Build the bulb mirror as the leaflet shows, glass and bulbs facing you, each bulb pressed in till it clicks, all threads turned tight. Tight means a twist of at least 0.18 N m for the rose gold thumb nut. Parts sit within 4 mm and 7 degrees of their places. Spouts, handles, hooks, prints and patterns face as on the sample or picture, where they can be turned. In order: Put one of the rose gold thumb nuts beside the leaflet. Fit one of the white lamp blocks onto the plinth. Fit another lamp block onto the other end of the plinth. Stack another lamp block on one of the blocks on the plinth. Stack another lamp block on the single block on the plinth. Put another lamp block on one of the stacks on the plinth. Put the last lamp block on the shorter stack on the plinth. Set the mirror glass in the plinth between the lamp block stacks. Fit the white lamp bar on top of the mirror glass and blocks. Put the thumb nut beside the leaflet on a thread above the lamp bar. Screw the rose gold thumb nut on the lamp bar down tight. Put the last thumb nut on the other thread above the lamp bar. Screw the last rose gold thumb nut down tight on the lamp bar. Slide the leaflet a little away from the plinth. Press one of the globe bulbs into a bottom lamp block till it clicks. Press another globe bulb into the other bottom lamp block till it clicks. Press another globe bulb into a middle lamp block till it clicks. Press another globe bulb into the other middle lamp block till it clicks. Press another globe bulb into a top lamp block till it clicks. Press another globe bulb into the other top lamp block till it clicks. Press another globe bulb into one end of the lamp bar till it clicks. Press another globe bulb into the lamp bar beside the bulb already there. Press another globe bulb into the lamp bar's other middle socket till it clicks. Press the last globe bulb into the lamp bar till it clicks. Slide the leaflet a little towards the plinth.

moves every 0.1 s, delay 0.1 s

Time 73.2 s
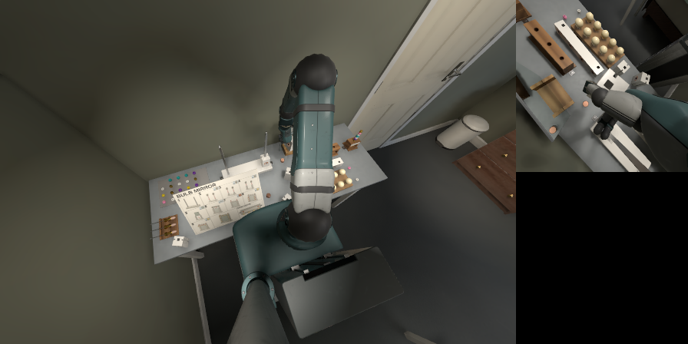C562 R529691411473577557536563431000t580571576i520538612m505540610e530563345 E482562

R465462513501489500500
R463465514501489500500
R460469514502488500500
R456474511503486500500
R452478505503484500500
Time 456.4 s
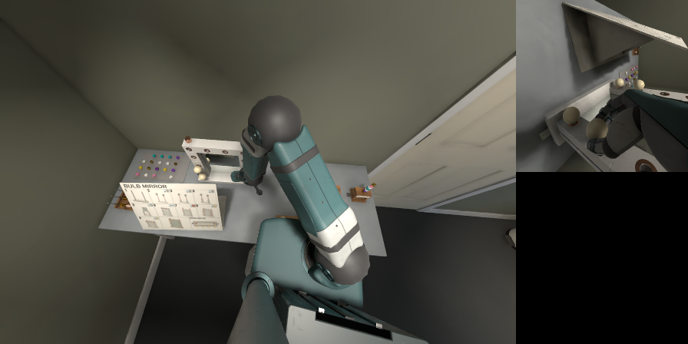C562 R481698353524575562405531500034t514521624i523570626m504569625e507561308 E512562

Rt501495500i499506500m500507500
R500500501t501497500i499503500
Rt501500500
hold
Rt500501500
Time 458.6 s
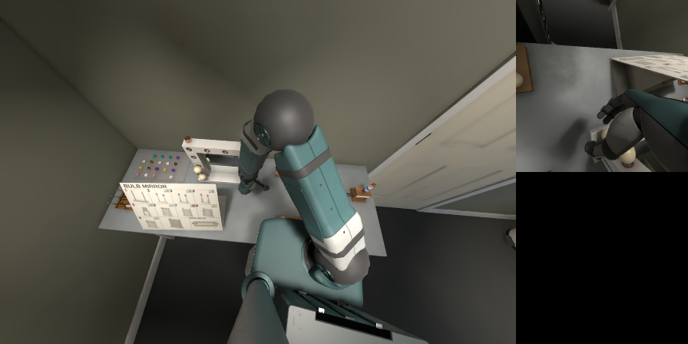C562 R495696334545580540429559462046t515517624i522577626m504577625e510554303 E512562

R529508486484497489500
R529508486484498490500
R529508485484498490500
R529508486483499491500
R529508486482500492500
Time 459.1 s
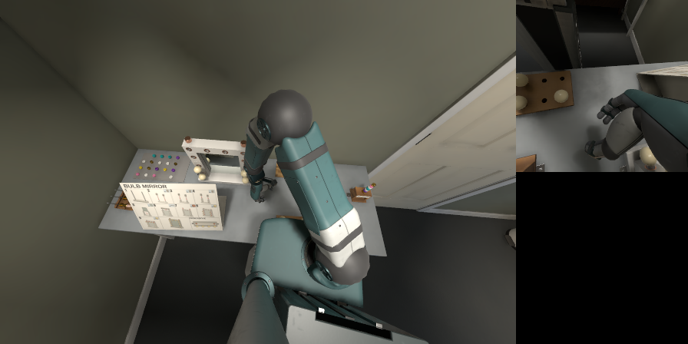C562 R512700326559578520443558441046t515517624i522577626m504577625e511560310 E512562

R529508486482500493500
R529509485482501494500
R529509485482502495500
R529508486482503496500
R528508486482504497500
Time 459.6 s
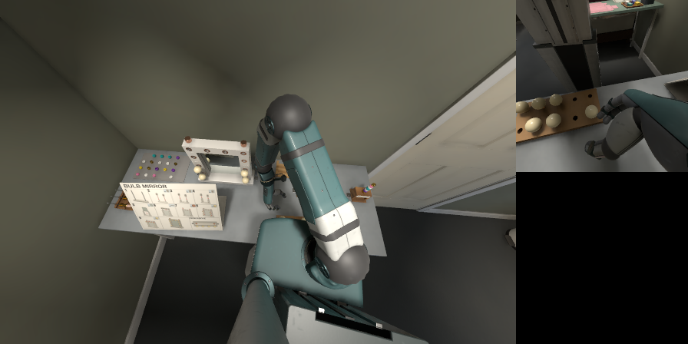C562 R528705317568573494449542425046t515517624i522577626m504577625e516571322 E512562

R528508486481505498500
R528508486482505499500
R527508486482507500500
R526507487483508501500
R525507488484508502500
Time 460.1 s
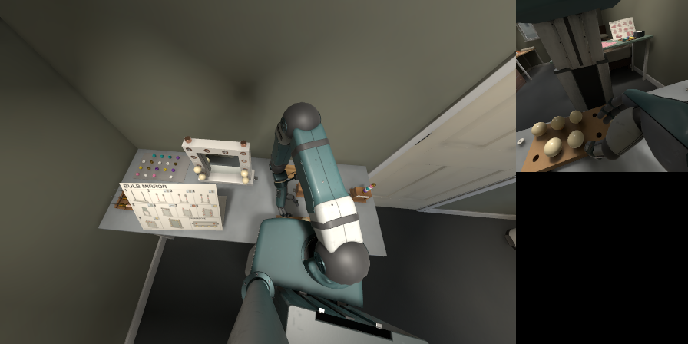C562 R545709308567563461441513420046t515517624i522577626m504577625e531590335 E512562

R524507488484509503500
R523507488485509504500
R519506490488509504500
R515504492491507503500
R509503495494505502500
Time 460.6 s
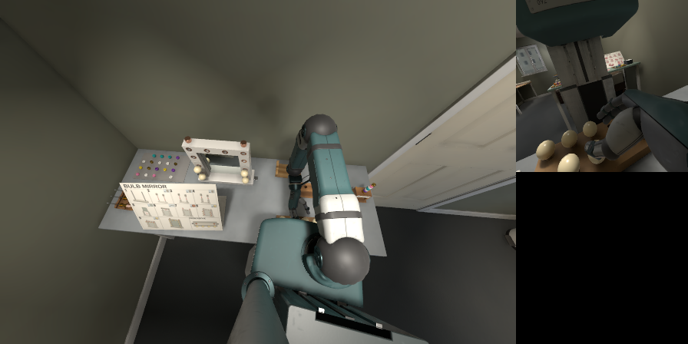C562 R556712301555554437429490430046t515517624i522577626m504577625e546602339 E512562

R505502497496503501500
R502501498
hold
hold
hold
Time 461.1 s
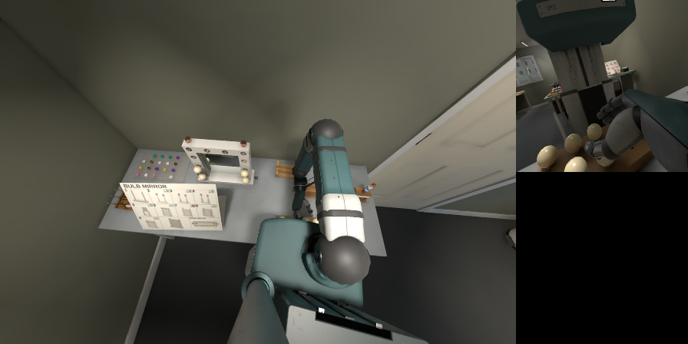C562 R559713299551551430426484435046t515517624i522577626m504577625e551606340 E512562

hold
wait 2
R500504500
R501509500
R501515501
R501520501
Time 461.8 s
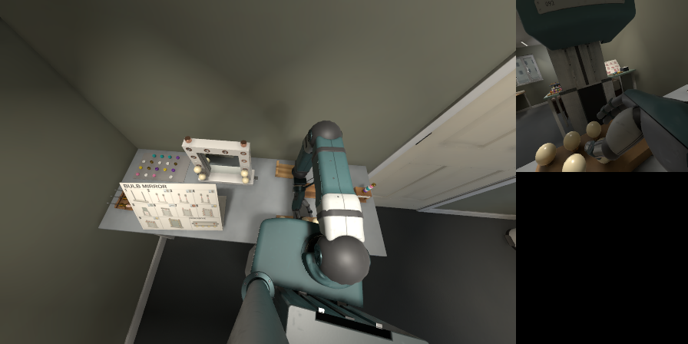C562 R559715299551551430426484435046t515517624i522577626m504577625e551608340 E512562

R501521500500500501500
R501519500
R500515500
R500510500
hold
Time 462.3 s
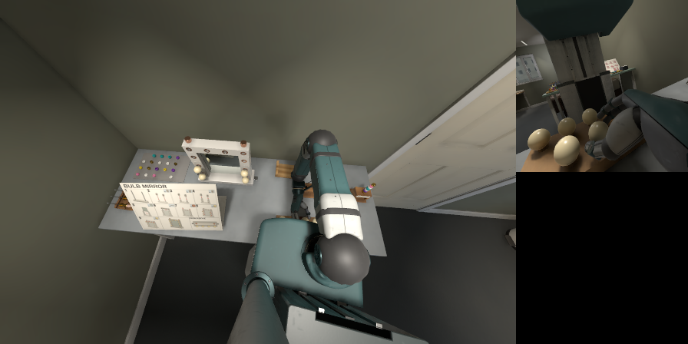C562 R559725300550551430426483435046t515517624i522577626m504577625e552618340 E512562

hold
R500500500
hold
Rt500505500i500494500m500495500
hold
Ri500494500m500495500
Rt500504500i500494500m500495500
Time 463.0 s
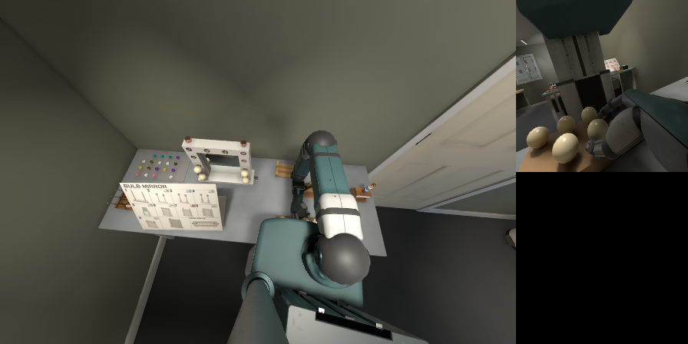C562 R559725300550551430426484435039t515520624i522573626m504574625e552619340 E512562

Ri500494500m500495500
Rt500499500i500499500m500495500
Rt500504499i499497499m500499499
Rt501512498i499493498m500498499
Rt501519496i499488497m500496498
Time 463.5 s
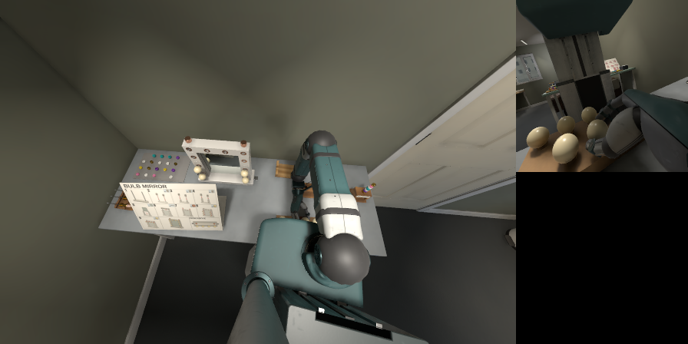C562 R559725300550551430426484435035t515520624i522570626m504569626e552619340 E512562

Rt502519496i500488497m501495498
Rt502519495i500487496m501493498
hold
Ri499487497
hold
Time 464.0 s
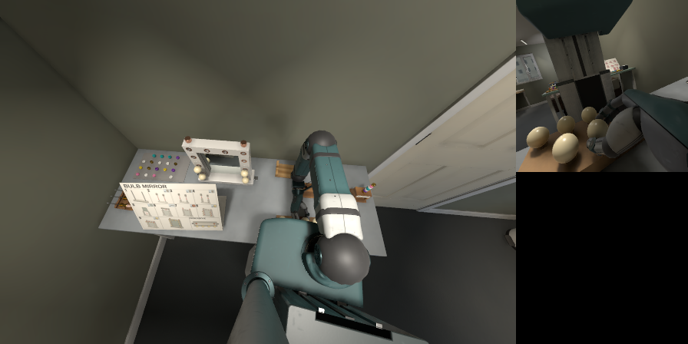C562 R559725300550551430426484435032t515522624i522568625m504569625e552619340 E512562

hold
hold
R500497500
R501493500500501499500
R501487499
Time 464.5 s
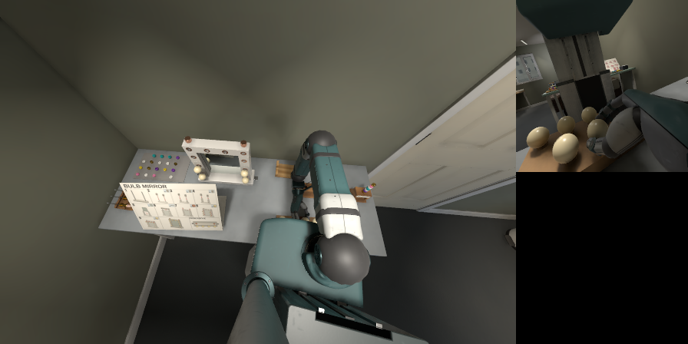C562 R559725300550551430426484435032t515522624i522569626m504569625e552619340 E512562

R500483500
R500480500
R500479500
R500483500
R500489500
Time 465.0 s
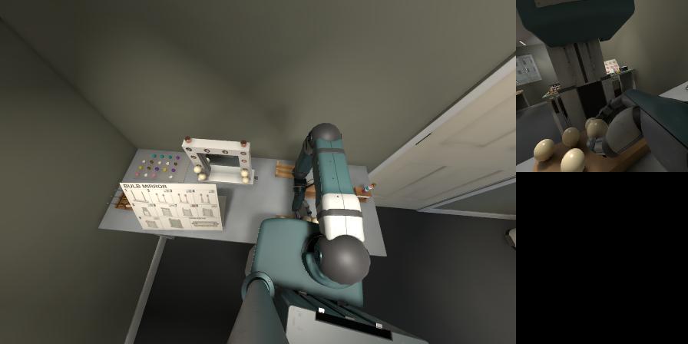C562 R559716300550551430425484435032t515522624i522569626m504569625e552610340 E512562

hold
hold
hold
hold
R498500501501499499500
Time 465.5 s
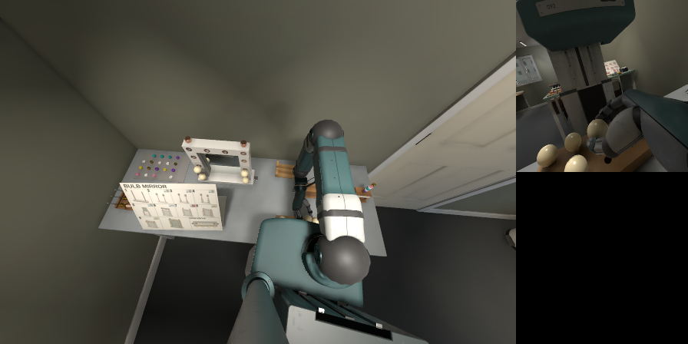C562 R559713300550551430425484435032t515522624i522569626m504569625e552607340 E512562

R495499502503498498500
R491499504505496497500
R487498506507494496500
R482498509510492494500
R477498511512492493500
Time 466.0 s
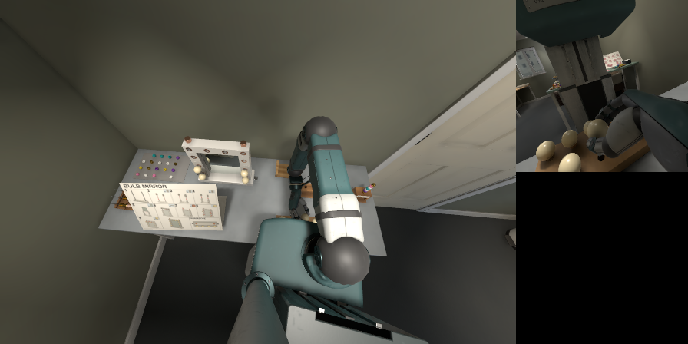C562 R555713302558553438430494429032t515522624i522569626m504569625e545603339 E512562

R475498511514492493500
R473497512516492494500
R472496513517493496500
R471496513517494497500
R470497513517495498500
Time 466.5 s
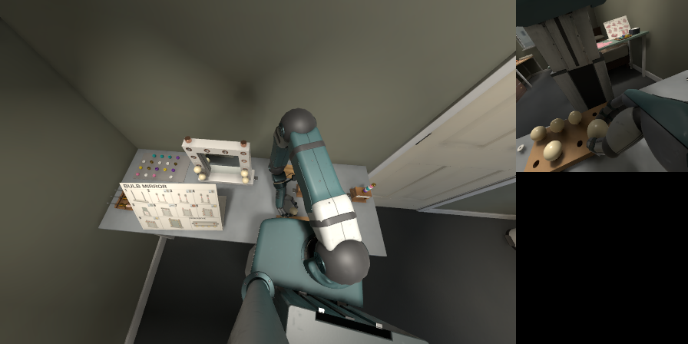C562 R541712310572560465442523422032t515522624i522569626m504569625e526591334 E512562

R469496513518496499500
R468496513518497500500
R467495513518498502500
R465495515519499503500
R463494515518500504500
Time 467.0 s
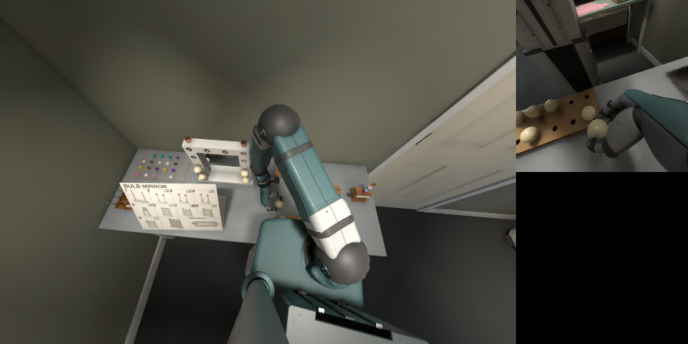C562 R523710317574567491447549431032t515522624i522569626m504569625e511579324 E512562

R461493516518500506500
R459493517518501507500
R457492518517502508500
R455491519516502509500
R454490519515503510500
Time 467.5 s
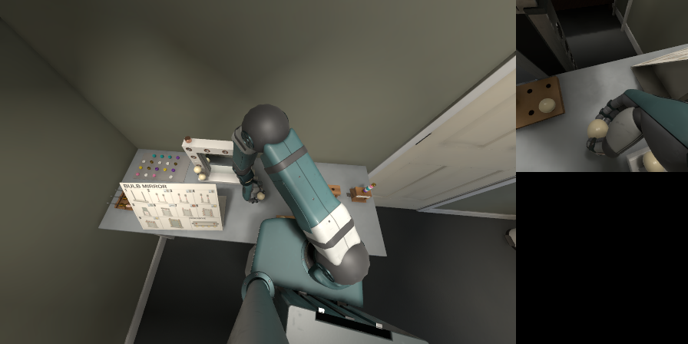C562 R499706327566574513439562450032t515522624i522569626m504569625e503569312 E512562

R454489519514503510500
R455488519512503510500
R457487519511504510500
R457487518510504511500
R458486517509503510500
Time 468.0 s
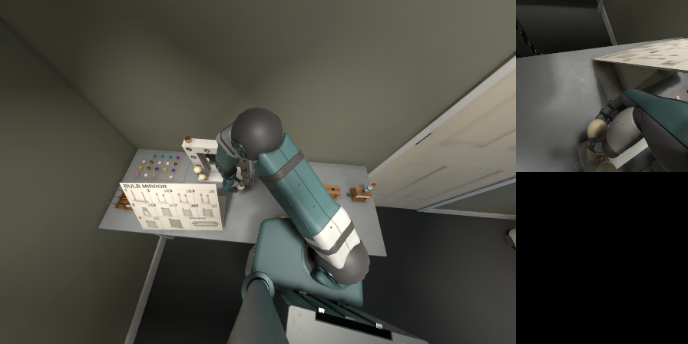C562 R474700337553581527425559469032t515522624i522569626m504569625e498565305 E512562

R459485516508503510500
R460484514508502510500
R459482512508502511500
R457481511508502511500
R455480510508501512500
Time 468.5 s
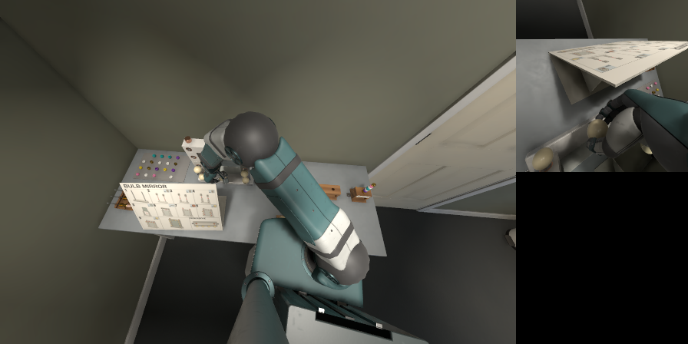C562 R451691346538585537414547481032t515522624i522569626m504569625e496563300 E512562

R454479510508501512500
R455479508507501512500
R459480507506501512500
R465483506505500510500
R471486506505500509500
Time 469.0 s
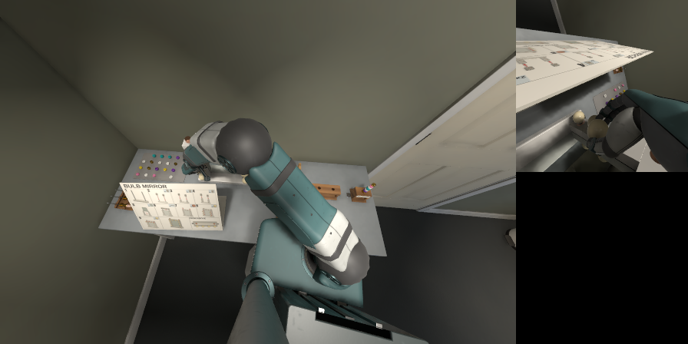C562 R427681351521586547405530488032t515522624i522569626m504569625e493563296 E512562

R480490504503500506500
R488494502502500504500
R494497500
hold
hold
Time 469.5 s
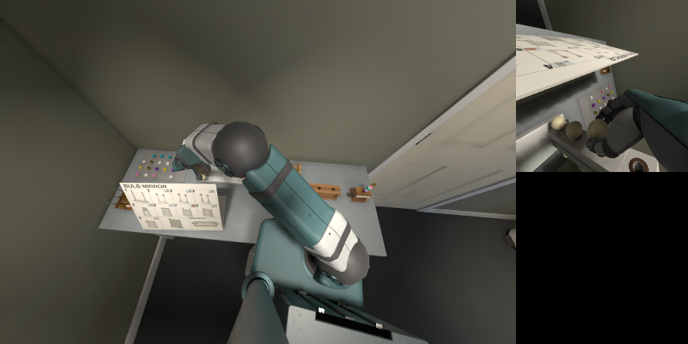C562 R419677353514585550403522489032t515522624i522569626m504569625e491564295 E512562

hold
Rt503527492i499481494m500491497
Rt504532490i499478493m500490497
Rt504532489i499478492m500489496
Rt504533489
Rm500490497
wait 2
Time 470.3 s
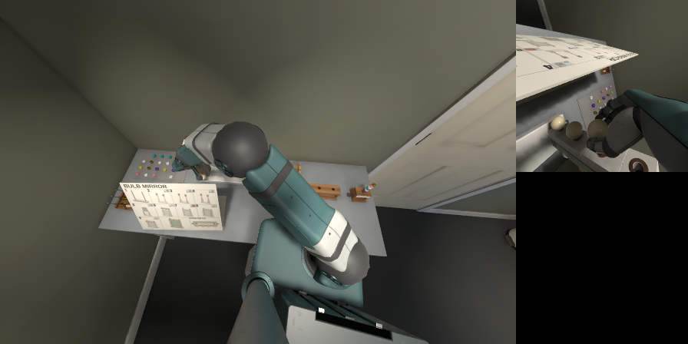C562 R419677353514585550403522489031t515523624i522568625m504569625e491564295 E512562

R500500503
R501500506500501500500
R501500506
R501500505500501500500
R501500505
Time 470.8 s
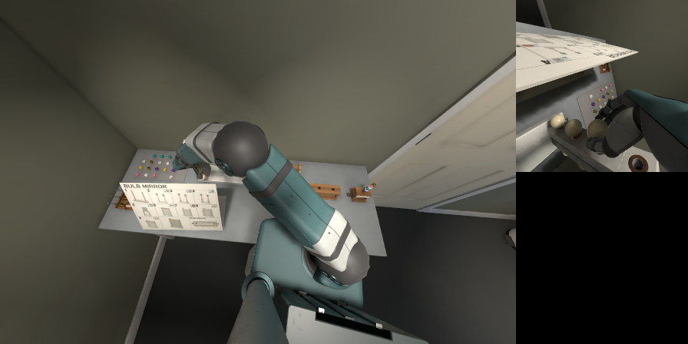C562 R419677354515585550403522490031t515523624i522568625m503568625e491564296 E512562

R501500504500501500500
hold
hold
hold
R500500502
R500500505
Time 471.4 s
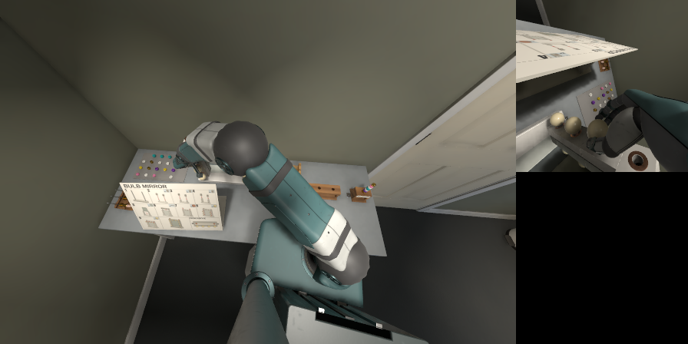C562 R419677356515585550403522491031t515523624i522568625m503568625e491565297 E512562

R501500507500501500500
R502500508
R501500508500501500500
R501500507
R501501507500501500500
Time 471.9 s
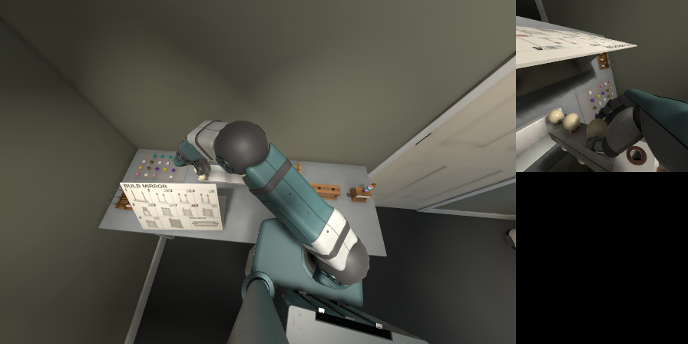C562 R419677359516585550403523492030t516523624i523568625m504568625e491566298 E512562

R501501506
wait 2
R501501503
R501501501
R501500499500500501500
R501500497
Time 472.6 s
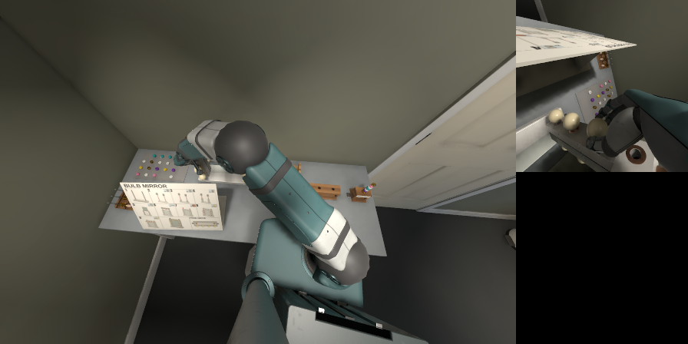C562 R419677359516585549403523493030t517524624i523569625m503568625e491566298 E512562

R500500497500499500500
hold
R500500498
hold
Rt502525493i498482495m501492498
R500500499t500509498i499494499m500497499
R500500500500500500500t500499500i500501500m500501500
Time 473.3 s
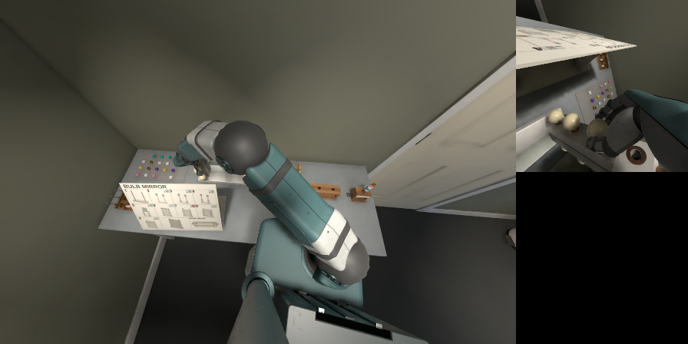C562 R419677358515585550403522492031t516523624i523569625m503568626e491566297 E512562

R500500501t500497500i500503500m500503500
R500500501t500496500i501505500m500505500
R500500501t500494500i500508500m501509500
Ri499506500m501506500
R501500501t500498500i498503500
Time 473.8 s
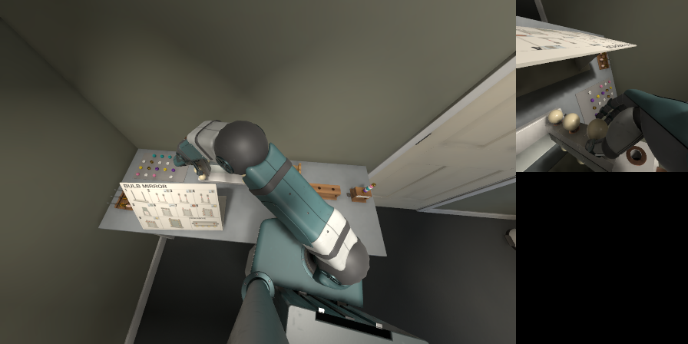C562 R419677359516585550403522492044t516517624i523576626m503576626e491566298 E512562

hold
Ri499499500
hold
hold
R500496497
R499493493500499500500
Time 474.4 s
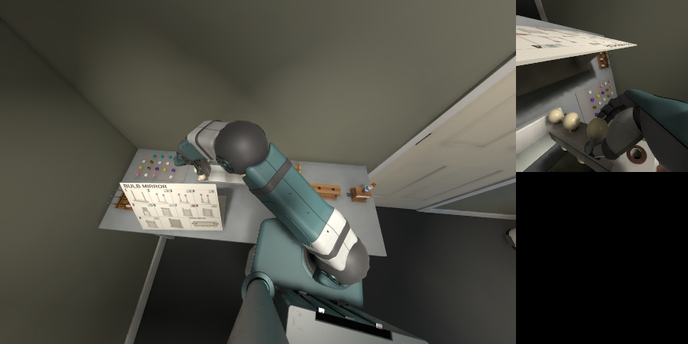C562 R419677359516585550403522492046t516516624i521577626m504577626e491566298 E512562

R498490489500498499500
R499490487499497498500
R500496487498496495500
R502504486497494492500
R507512486496492488500
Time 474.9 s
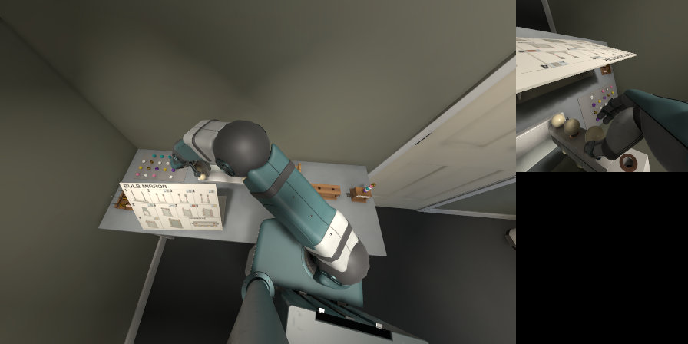C562 R419673353517585549405527486046t516516624i521577626m504577626e492563295 E512562

R515518486494492486500
R525520492493494485500
R533520497493495485500
R539520498493495486500
R541518497493495487500
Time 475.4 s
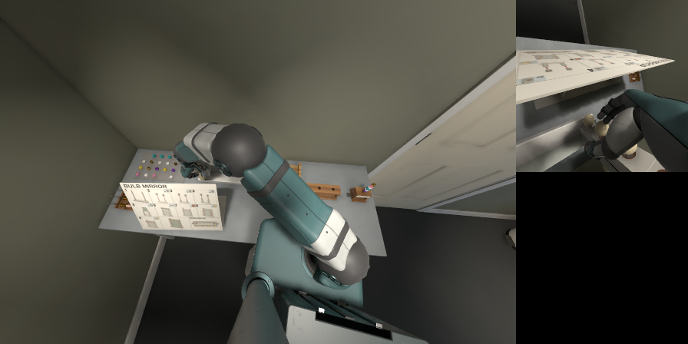C562 R434684348535583542419550470046t516516624i521577626m504577626e490567298 E512562

R542517495492496487500
R542516494492496488500
R543515493492496489500
R542514492492495490500
R542513489491495490500
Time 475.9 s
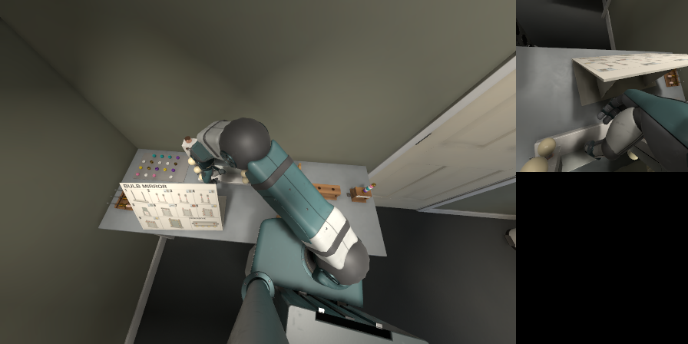C562 R455692344548580535432560457046t516516624i521577626m504577626e493568302 E512562

R541512487491495490500
R541511484490495491500
R542510480490494491500
R544510477489494492500
R544509476488494492500
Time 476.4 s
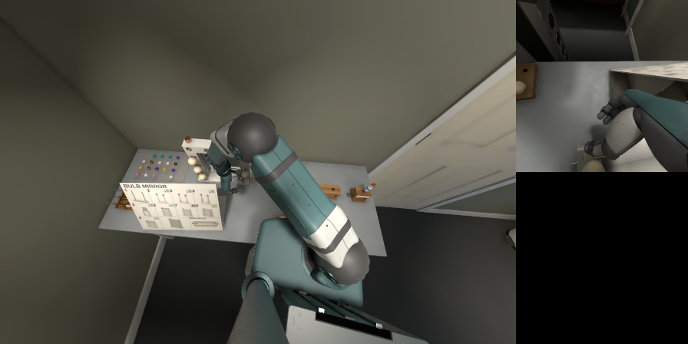C562 R481699335559577526450560438046t516516624i521577626m504577626e497569307 E512562

R544509476488495492500
R544509476487495493500
R544509474487496494500
R544508474487497494500
R543508474486497495500
